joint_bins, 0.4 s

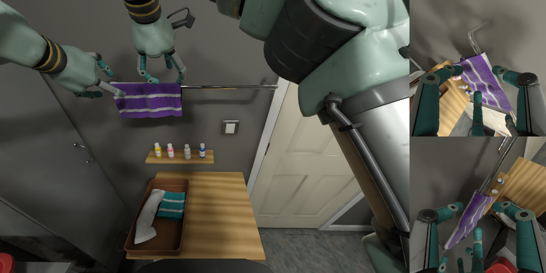R joints 133 -10 -89 55 -123 116 27, 546 113 625, 57 -2 -82, -82 1 -57, 61, tips 0 -39 147, 34 19 147, -33 19 146. L joints 134 58 -94 119 -132 96 34, 530 287 596, 83 -1 -55, 55 2 83, 62, tips 0 39 147, 34 -20 147, -34 -19 147. Torso joints 506. Base. Head 0 35. Camera 114 4 708, 82 0 -58, 0 -100 0

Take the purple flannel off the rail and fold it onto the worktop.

128 126 128 125 128 128 127 110 128 128 128 128 128 128 128 128 128 128 128 129 126 128 128 127 111 128 128 128 128 128 128 128 128 128 128 128 128 128 128 128
